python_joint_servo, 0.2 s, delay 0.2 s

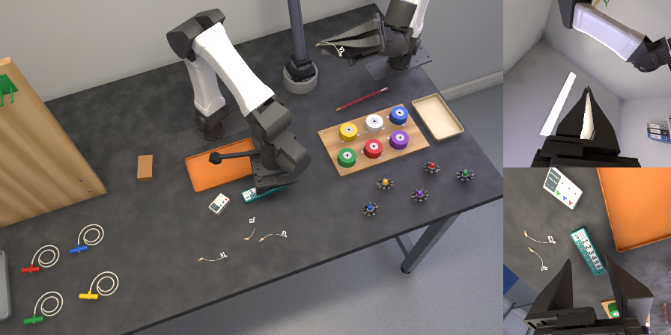R joints 19 -3 121 61 90 -59, 294 -260 863, 2 1 -100, -98 22 -2, 58. L joints 52 -13 142 -75 64 54, 204 -60 1163, 9 -84 54, 84 -22 -49, 4. Camera 802 -421 1863, -48 14 -87, 38 92 -6
right.servo_j([0.327, -0.051, 2.105, 1.065, 1.572, -1.022])
right.gripper.move(0.058)
left.servo_j([0.910, -0.233, 2.476, -1.317, 1.116, 0.944])
left.gripper.move(0.004)

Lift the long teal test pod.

right.servo_j([0.459, -0.010, 2.136, 1.000, 1.580, -1.127])
left.gripper.move(0.000)
